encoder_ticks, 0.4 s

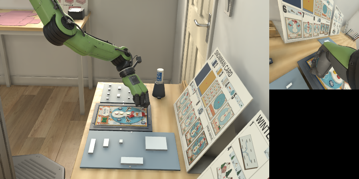R joints -9 39 67 -71 119, 270 -591 14, 9 -10 -99, -42 -90 6, 4, tips 18 33 106, 18 60 108, 7 44 67, -10 42 59. Torso joints 854. Base. Camera -658 -1189 645, 74 51 -45, 57 -82 2
1940,2491,2812,1245,3406,4,18,33,106,18,60,108,7,44,67,-10,42,59,854,0,0,2048

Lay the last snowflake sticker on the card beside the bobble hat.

1990,2476,2743,1240,3353,1,18,34,105,18,57,106,7,44,67,-10,42,60,854,0,0,2048
